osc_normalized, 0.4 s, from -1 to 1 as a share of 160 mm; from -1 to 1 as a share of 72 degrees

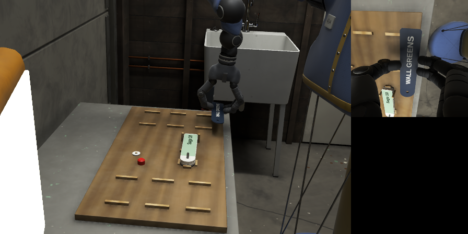R 475 -148 73, 9 -3 -100, -96 26 -9, 35, tips 0 -30 159, 15 27 160, -15 27 160. Base. Camera 865 1173 606, -16 -91 -38, -99 16 4

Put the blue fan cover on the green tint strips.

[0.217, 0.526, 0.017, 0.016, 0.048, 0.005, 0.74, 0.000, 0.000, 0.000, 0.000, 0.000, 0.000, 0.000, 0.000, 0.000, 0.000, 0.000, 0.000]
